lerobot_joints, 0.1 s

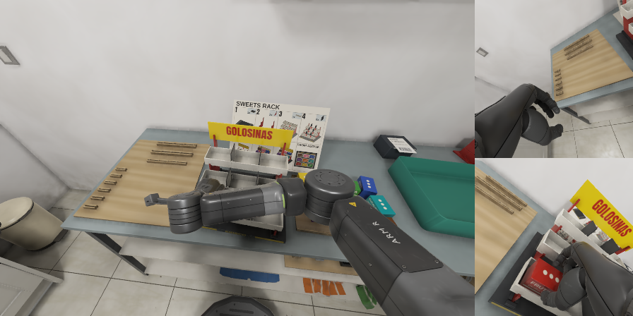R joints 73 -7 -95 98 26 -106 105, 402 134 114, 19 -2 -98, 98 -11 19, 34, tips 14 13 124, 15 78 125, 6 45 63, -10 43 56, -22 42 51. L joints 108 136 -71 139 93 -84 19, 167 481 291, 0 0 -100, -96 -29 0, 18, tips 13 -29 124, 21 -62 125, 4 -62 125, -10 -40 66, -22 -39 60. Torso joints 315. Base. Camera 85 11 612, 73 7 -68, 9 -100 0
{"right_j1.pos": 73.2, "right_j2.pos": -6.6, "right_j3.pos": -94.7, "right_j4.pos": 97.9, "right_j5.pos": 25.6, "right_j6.pos": -105.6, "right_j7.pos": 104.8, "right_grip.pos": 35, "right_thumb_x.pos": 14.3, "right_thumb_y.pos": 12.8, "right_thumb_z.pos": 124.2, "right_index_x.pos": 14.9, "right_index_y.pos": 78.1, "right_index_z.pos": 125.3, "right_middle_x.pos": 6.0, "right_middle_y.pos": 44.6, "right_middle_z.pos": 62.8, "right_ring_x.pos": -10.1, "right_ring_y.pos": 43.2, "right_ring_z.pos": 55.9, "right_little_x.pos": -22.0, "right_little_y.pos": 41.9, "right_little_z.pos": 51.1, "left_j1.pos": 108.0, "left_j2.pos": 136.4, "left_j3.pos": -71.2, "left_j4.pos": 139.0, "left_j5.pos": 92.7, "left_j6.pos": -84.0, "left_j7.pos": 18.8, "left_grip.pos": 19, "left_thumb_x.pos": 13.4, "left_thumb_y.pos": -28.9, "left_thumb_z.pos": 124.4, "left_index_x.pos": 21.3, "left_index_y.pos": -62.4, "left_index_z.pos": 125.2, "left_middle_x.pos": 4.4, "left_middle_y.pos": -62.1, "left_middle_z.pos": 125.2, "left_ring_x.pos": -10.0, "left_ring_y.pos": -40.1, "left_ring_z.pos": 66.1, "left_little_x.pos": -21.6, "left_little_y.pos": -39.2, "left_little_z.pos": 60.1, "t1.pos": 314.9, "forward.pos": 0.0, "left.pos": 0.0, "turn_left.pos": 0.0}

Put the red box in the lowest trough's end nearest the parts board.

{"right_j1.pos": 74.7, "right_j2.pos": -7.0, "right_j3.pos": -92.2, "right_j4.pos": 99.7, "right_j5.pos": 27.2, "right_j6.pos": -108.6, "right_j7.pos": 103.9, "right_grip.pos": 38, "right_thumb_x.pos": 14.3, "right_thumb_y.pos": 11.4, "right_thumb_z.pos": 124.1, "right_index_x.pos": 14.9, "right_index_y.pos": 82.4, "right_index_z.pos": 125.3, "right_middle_x.pos": 6.0, "right_middle_y.pos": 42.5, "right_middle_z.pos": 70.1, "right_ring_x.pos": -10.1, "right_ring_y.pos": 40.5, "right_ring_z.pos": 61.7, "right_little_x.pos": -21.4, "right_little_y.pos": 40.2, "right_little_z.pos": 55.7, "left_j1.pos": 108.0, "left_j2.pos": 136.4, "left_j3.pos": -71.2, "left_j4.pos": 139.0, "left_j5.pos": 92.7, "left_j6.pos": -84.0, "left_j7.pos": 18.8, "left_grip.pos": 19, "left_thumb_x.pos": 14.0, "left_thumb_y.pos": -28.9, "left_thumb_z.pos": 124.5, "left_index_x.pos": 21.4, "left_index_y.pos": -62.4, "left_index_z.pos": 125.2, "left_middle_x.pos": 4.7, "left_middle_y.pos": -62.5, "left_middle_z.pos": 125.2, "left_ring_x.pos": -9.8, "left_ring_y.pos": -40.2, "left_ring_z.pos": 66.6, "left_little_x.pos": -21.4, "left_little_y.pos": -39.3, "left_little_z.pos": 60.1, "t1.pos": 314.9, "forward.pos": 0.0, "left.pos": -0.1, "turn_left.pos": 0.0}
